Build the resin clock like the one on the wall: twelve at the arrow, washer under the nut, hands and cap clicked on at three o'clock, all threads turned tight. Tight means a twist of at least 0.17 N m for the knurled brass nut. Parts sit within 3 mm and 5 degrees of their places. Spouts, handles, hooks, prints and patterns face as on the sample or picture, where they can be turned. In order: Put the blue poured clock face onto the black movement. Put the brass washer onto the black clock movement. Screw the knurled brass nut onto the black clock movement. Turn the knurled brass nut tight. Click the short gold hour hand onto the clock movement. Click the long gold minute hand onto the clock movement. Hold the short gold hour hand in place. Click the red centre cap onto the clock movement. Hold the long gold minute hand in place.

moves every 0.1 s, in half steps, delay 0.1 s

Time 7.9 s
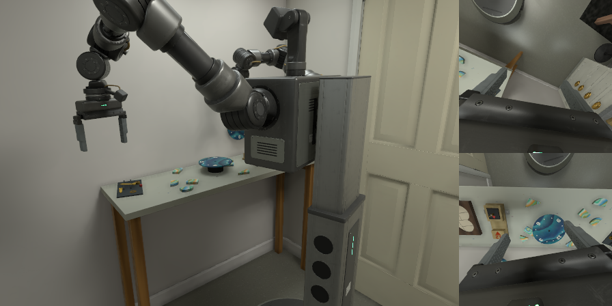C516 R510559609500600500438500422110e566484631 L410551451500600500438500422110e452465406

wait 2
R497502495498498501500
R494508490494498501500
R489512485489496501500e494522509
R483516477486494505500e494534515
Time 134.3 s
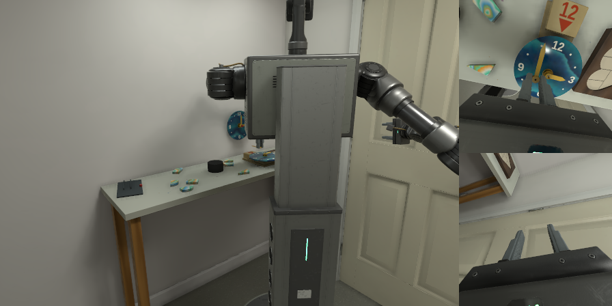C516 R675570582482517597496402517048e669564455 L540604644500600499579501562015e496511610

L520522511
L503516503
hold
hold
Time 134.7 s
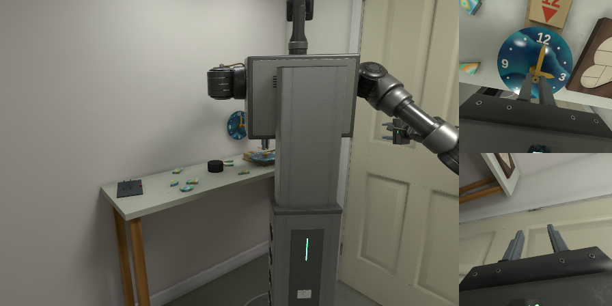C516 R675570582482517597496401517048e669564455 L546607647500600500580500560015e505514609

hold
L500500500
L500504500500502500500
L498508500
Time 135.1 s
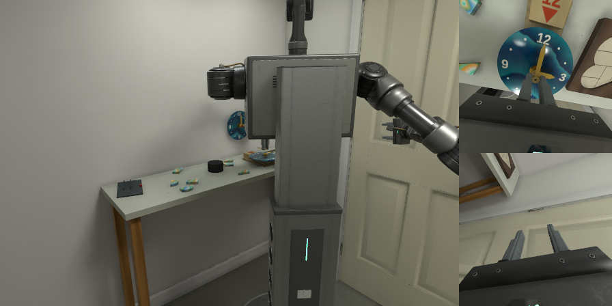C516 R675570582482517597496401517048e669564455 L546607647500600500580500560015e505514609

L498508500
hold
L500502500
L500504500
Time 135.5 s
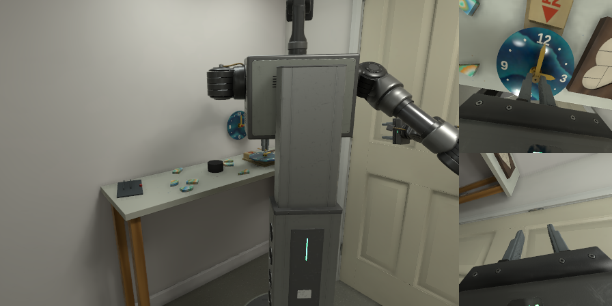C516 R675570582482517597496401517048e669564455 L546609647500600500580500560015e505515609

L500504500
L500504500
hold
hold
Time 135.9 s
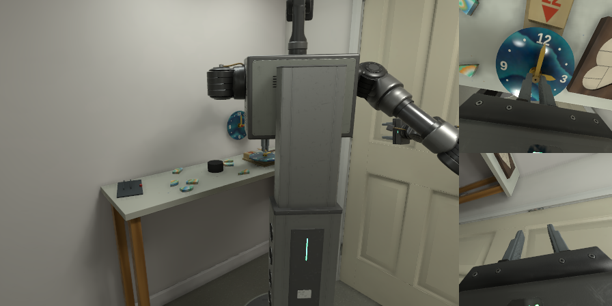C516 R675570582482517597496401517048e669564455 L546609648500600500580500560015e505516609

hold
L500506500
L500510500
L500514500
L500514500
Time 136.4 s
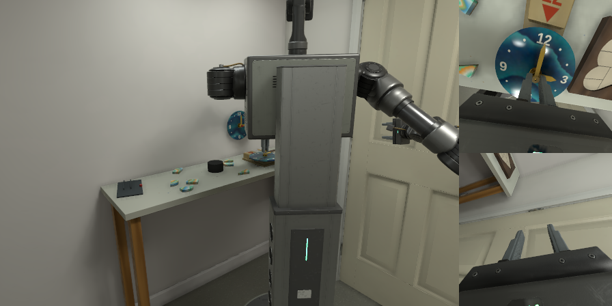C516 R675570582482517597496401517048e669564455 L546611647500600500580500560015e505517609

L500514500
L500516500
L500522500
L500526500
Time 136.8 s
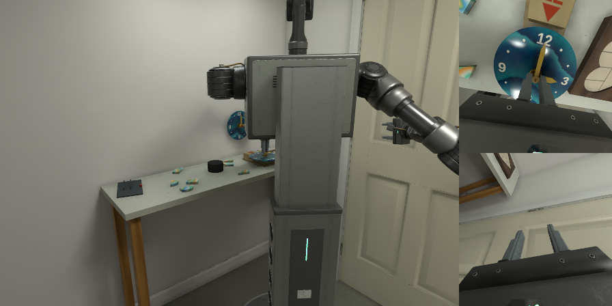C516 R675570582482517597496401517048e669564455 L546612647500600500580500560015e506518609

L500530500
L500534500
L500534500
hold
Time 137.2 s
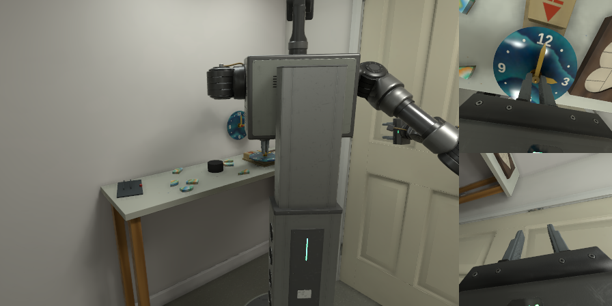C516 R675570582482517597496401516048e669564455 L546613647500600501580500560015e506518609

hold
L500524500
L500516500
L500508500
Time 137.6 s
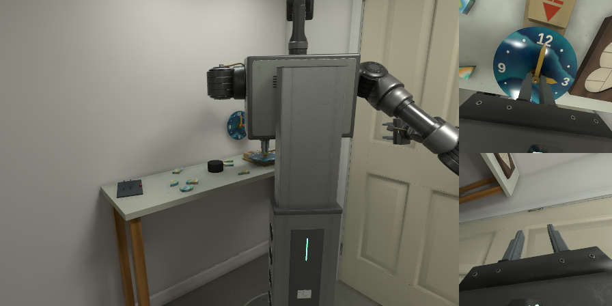C516 R675570582482517597496401517048e669564455 L546613647500600500580500560015e506518609

L500502500
L500500500
hold
hold
L500500500500500500510
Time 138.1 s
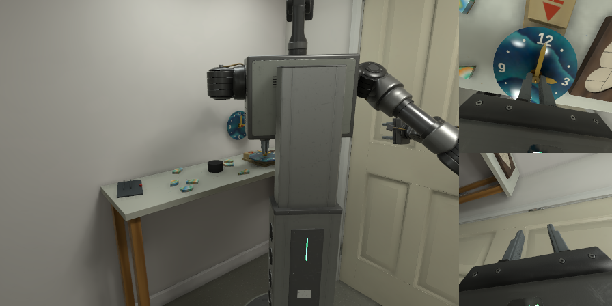C516 R675570582482517597496401517048e669564455 L546612647500600500580500560015e506518609

hold
hold
L500500500
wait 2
L498480500
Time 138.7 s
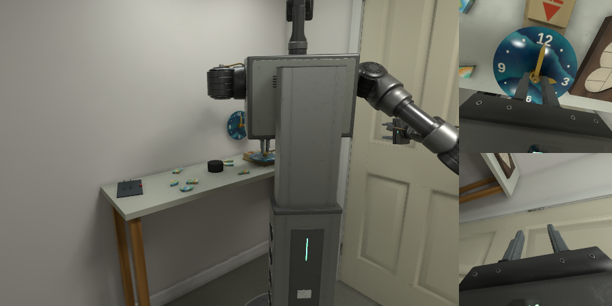C516 R675570582482517597496401517048e669564455 L546612647500600500580500560025e506518609

L491460496
L462456480e440456510
L427466461
L402480447498498500500
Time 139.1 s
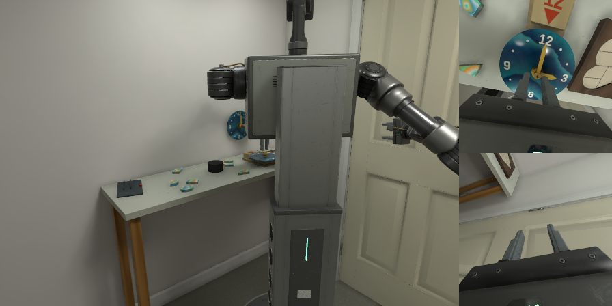C516 R676570582482517597497401517048e669564455 L542606645500600500580500560025e495511610

L393492443
L393502443498498500500
L395502443
L395500441
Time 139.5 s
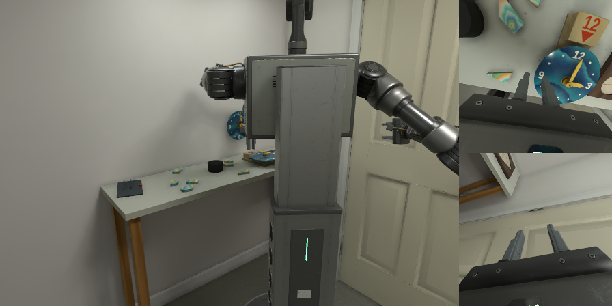C516 R675570582482517597496401517048e669564455 L521604634500600500580500561025e469509607

L393500441e387490464
L391500442500498500500e391488457
L391500442
L393500443
